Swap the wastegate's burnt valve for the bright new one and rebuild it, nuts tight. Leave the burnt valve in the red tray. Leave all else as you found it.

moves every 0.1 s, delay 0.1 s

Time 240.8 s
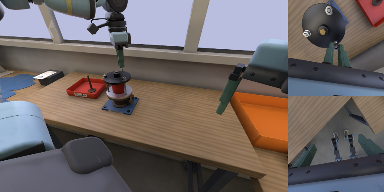C535 R549540284499600500569501428110e587504219 L475547370500600500463500593012e417490319

L500506499500500501500
L500508500
L500508500
L500507500
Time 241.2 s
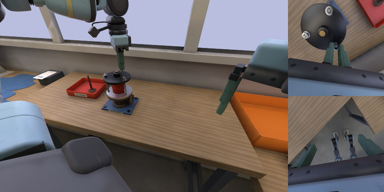C535 R549541284499600500569501428110e587504219 L475550369499600500463499593012e417490320

L500504500
L500502500
hold
hold
L500501500499525500500
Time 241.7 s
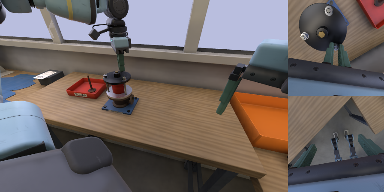C535 R549540284499600500569501428110e587504219 L475551370499600500463499593012e416491320

L500501500499550500500
L500501500499558500500
L500501500500559500500
L500501500500560500500
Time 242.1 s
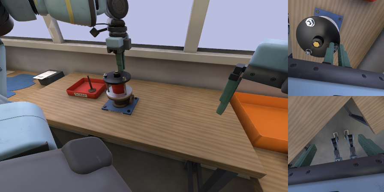C535 R549540284499600500569501428110e587504219 L475551369499600500542500591012e413497324

L500501500499560500500
L500501500499559500500
L500501500499559500500
L500501500499559500500
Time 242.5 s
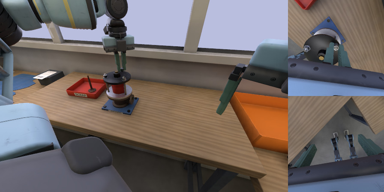C535 R549540284499600500569501428110e587504219 L475551369499600500597501523012e411503327

L500501500499558500500
L500501500500558500500
L500501500500559500500
L500501500500559500500
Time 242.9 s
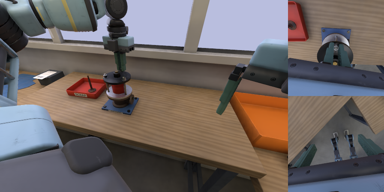C535 R549540284499600500569501428110e587504219 L475551369500600500579501438012e410507330

L500501500499559500500
L500501500499559501500
L500501500500559500500
L500501500500559500500
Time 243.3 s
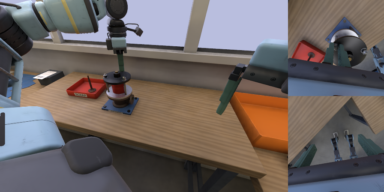C535 R549540284499600500569501428110e587504219 L475551370499600500501500400012e410510331

L500501500500559500500
L500501500499559500500
L500501500499559500500
L500501499500559500500
